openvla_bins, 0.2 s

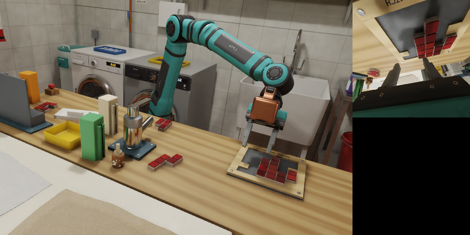R 239 86 785, -36 92 -19, 87 25 -41, 60. Camera 441, 8 -91 -40

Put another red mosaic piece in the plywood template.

90 126 127 126 133 132 104
